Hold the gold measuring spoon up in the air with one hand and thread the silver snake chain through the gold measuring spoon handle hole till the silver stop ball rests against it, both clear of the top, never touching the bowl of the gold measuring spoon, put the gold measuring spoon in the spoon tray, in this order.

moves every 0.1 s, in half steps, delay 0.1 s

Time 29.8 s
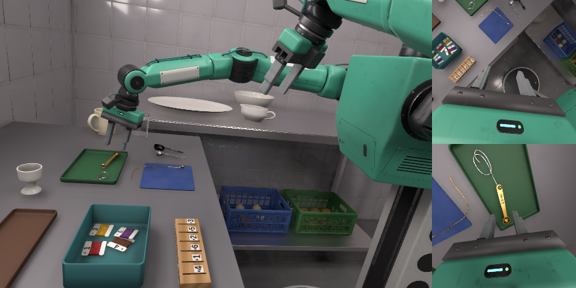C517 R434572461479598500403479510041e524502508 L534515410470590532572499570060e559486303

R553418519e515430559
R552432516498500500506e515444549
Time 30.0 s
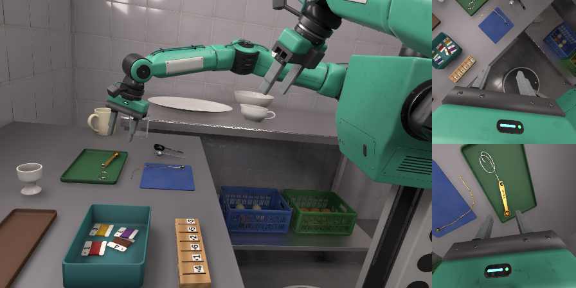C517 R438566462478598500403478510054e526493515 L534514410470590532572499570060e559486303

R537458511
R517482506500500498500
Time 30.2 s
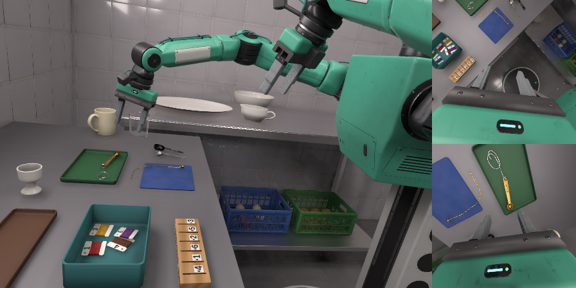C517 R443559463478598499403478510060e528488520 L534514410470590532572500570060e559486303

R505496503
hold
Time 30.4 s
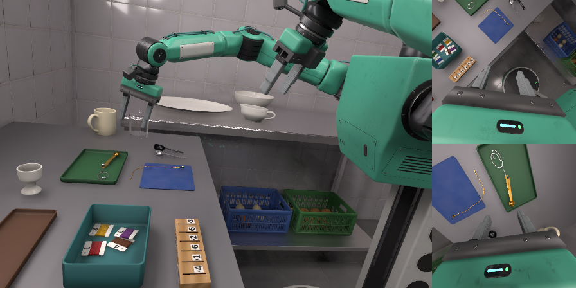C517 R443558464479598500403479510060e528488520 L534514410470590532572500570060e559486303

hold
hold
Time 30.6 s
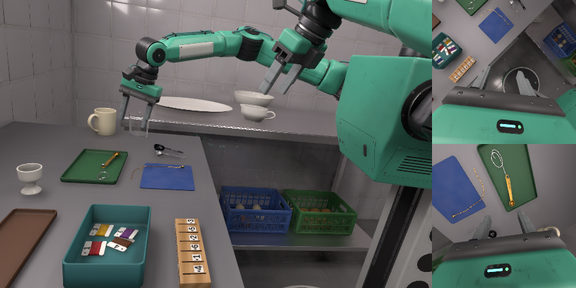C517 R443558464479598500403479510060e528488520 L534515410470590532572499570060e559486303

hold
hold
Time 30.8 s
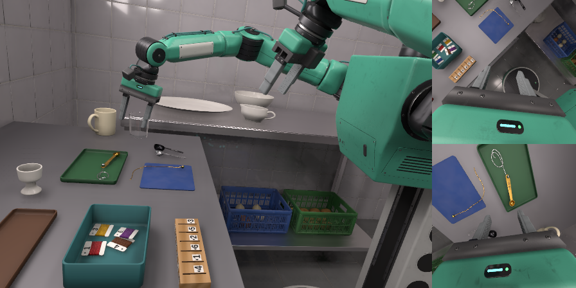C517 R443558464479598500403479510060e528488520 L534514410470590532572500570060e559486303

hold
hold
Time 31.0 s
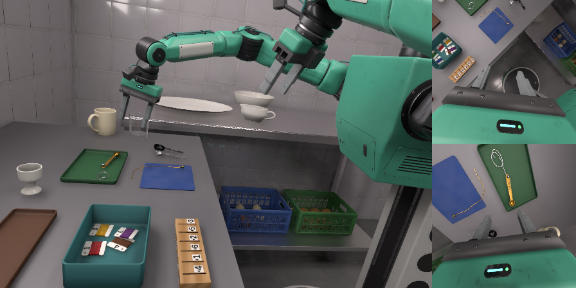C517 R443558464479598500403479510060e528488520 L534514410470590532572500570060e559486303

hold
hold
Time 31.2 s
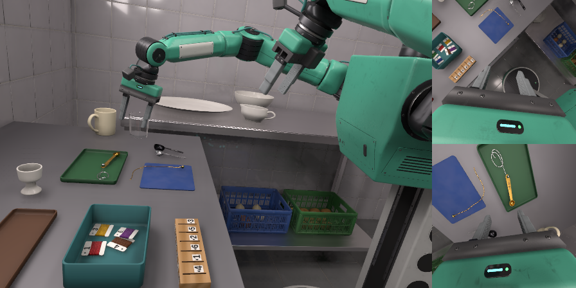C517 R443558464479598500403479510060e528488520 L534514410470590532572499570060e559486303

hold
hold
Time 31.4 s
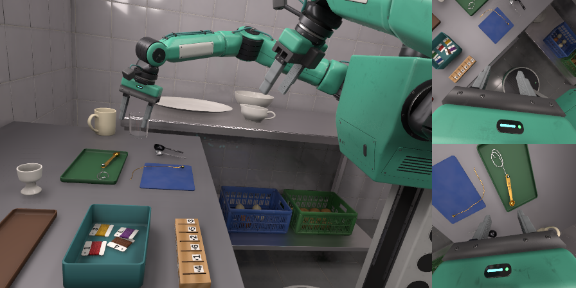C517 R443558464479598500403479510060e528488520 L534514410470590532572499570060e559486303

hold
hold
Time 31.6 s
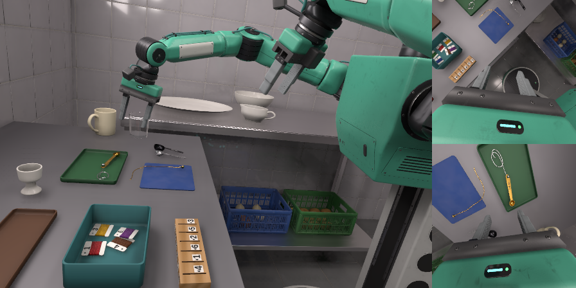C517 R443558464479598500403479510060e528488520 L534514410470590532572499570060e559486303

hold
hold
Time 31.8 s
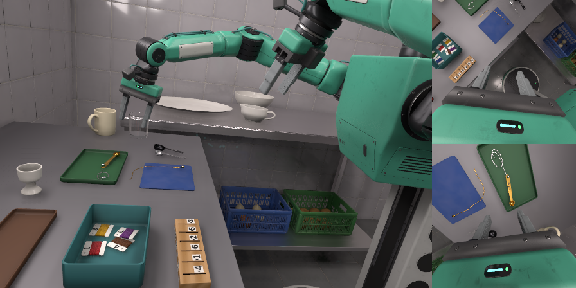C517 R443558464479598500403479510060e528488520 L534514410470590532572499570060e559486303

hold
hold
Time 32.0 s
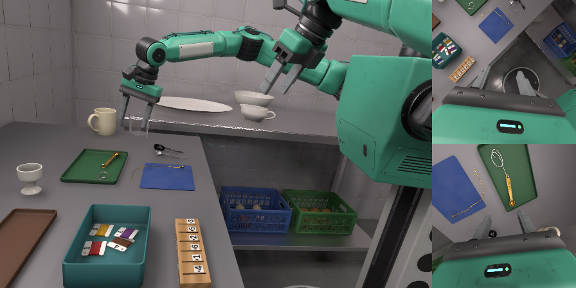C517 R443558464479598500403479510060e528488520 L534514410470590532572499570060e559486303

done
